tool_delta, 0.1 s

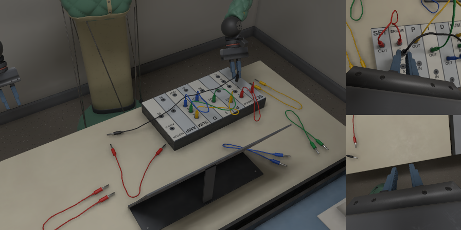R -580 904 991, 22 91 -35, -84 0 -54, 29. L 275 999 1273, 13 81 -57, -98 0 -22, 13. Camera 1938, 0 70 72, 100 0 0

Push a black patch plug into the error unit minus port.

R500500500 L492500511500500500487
